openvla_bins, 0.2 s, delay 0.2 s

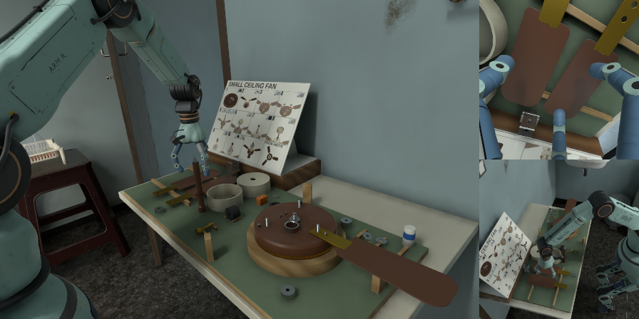R -141 23 964, 8 94 34, -58 -23 78, 93, tips 0 -67 147, 42 24 147, -42 24 147. Base. Camera 1198, -8 -93 -35

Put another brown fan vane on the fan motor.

118 127 139 127 122 126 168 128 128 128 128 128 128 128 128 128 128 128 128
